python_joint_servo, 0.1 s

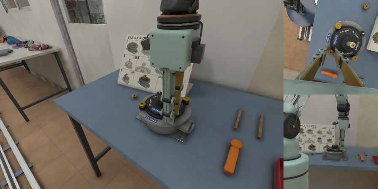R joints 32 35 120 0 25 -129, 581 -344 123, 0 0 -100, 99 13 0, 35. Torso joints 157. Base. Camera 276 -490 406, 64 55 -54, 62 -78 -6
arm.servo_j([0.559, 0.615, 2.093, 0.002, 0.433, -2.259])
arm.gripper.move(0.035)
torso.move(0.157)
base.move(0.000, 0.000, 0.000)

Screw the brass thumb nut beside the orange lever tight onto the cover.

arm.servo_j([0.558, 0.615, 2.093, 0.002, 0.433, -2.509])
